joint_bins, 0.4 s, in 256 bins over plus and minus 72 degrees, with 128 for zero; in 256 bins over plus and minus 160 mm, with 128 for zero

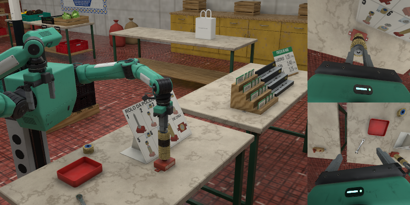R joints 160 66 -122 106 -55 115 -140, 407 -411 462, 0 0 -100, 0 100 0, 110. L joints 101 3 -100 48 -75 91 -143, 744 1 214, 0 0 -100, 13 99 0, 27. Torso joints 582. Base. Camera 1284 -1366 919, -37 86 -36, 92 38 -3

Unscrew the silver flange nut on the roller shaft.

128 128 128 128 128 128 128 255 128 128 127 128 129 128 144 0 128 128 128 128
